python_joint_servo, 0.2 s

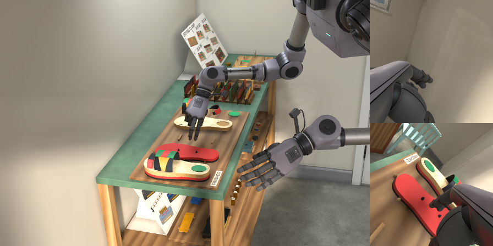R joints 1 17 93 48 -69 -74, 455 -299 80, 20 -9 -98, 41 91 0, 96, tips 15 -12 123, 25 101 126, 5 106 125, -11 40 64, -27 37 58. L joints -36 16 127 -33 -29 113, 390 323 296, 76 -38 -53, -52 -84 -14, 96, tips 15 12 123, 26 -105 124, 5 -106 125, -16 -106 122, -40 -102 103. Torso joints 679. Base. Camera 658 1403 1010, -8 -88 -46, -99 12 -6
right.servo_j([0.011, 0.303, 1.627, 0.836, -1.200, -1.294])
right.gripper.move(0.096)
right.move_thumb(0.015, -0.012, 0.123)
right.move_index(0.025, 0.101, 0.126)
right.move_middle(0.005, 0.106, 0.125)
right.move_ring(-0.011, 0.040, 0.064)
right.move_little(-0.027, 0.037, 0.058)
left.servo_j([-0.632, 0.281, 2.219, -0.583, -0.507, 1.973])
left.gripper.move(0.096)
left.move_thumb(0.015, 0.012, 0.123)
left.move_index(0.026, -0.105, 0.124)
left.move_middle(0.005, -0.106, 0.125)
left.move_ring(-0.016, -0.106, 0.122)
left.move_little(-0.040, -0.102, 0.103)
torso.move(0.679)
base.move(0.000, 0.000, 0.000)

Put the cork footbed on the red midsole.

right.servo_j([-0.135, 0.467, 1.714, 0.970, -1.031, -1.343])
right.move_thumb(0.016, -0.013, 0.123)
right.move_index(0.026, 0.105, 0.124)
right.move_ring(-0.011, 0.040, 0.066)
right.move_little(-0.027, 0.037, 0.059)
left.servo_j([-0.630, 0.275, 2.218, -0.586, -0.507, 1.971])
